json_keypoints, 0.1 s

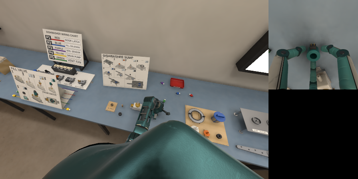R 194 -433 845, 0 0 -100, 47 88 0, 52, tips 0 -34 152, 30 17 152, -29 17 152. Base. Head -49 54. Camera 78 -55 1678, 38 -44 -81, -75 -66 0
{"arm": {"points": [193.8, -433.5, 964.9, 177.1, -464.6, 844.7, 210.6, -401.4, 845.0], "thumb": [0.0, -33.8, 152.4], "index": [29.9, 17.3, 152.4], "middle": [-29.4, 16.9, 152.1]}, "base": [0.0, 0.0, 0.000], "head": [-0.849, 0.951]}

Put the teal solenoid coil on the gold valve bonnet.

{"arm": {"points": [193.6, -433.5, 964.8, 178.3, -462.2, 844.7, 209.3, -403.8, 844.9], "thumb": [0.0, -29.8, 152.4], "index": [26.9, 15.8, 152.4], "middle": [-26.4, 15.4, 152.1]}, "base": [-0.1, 0.0, 0.000]}
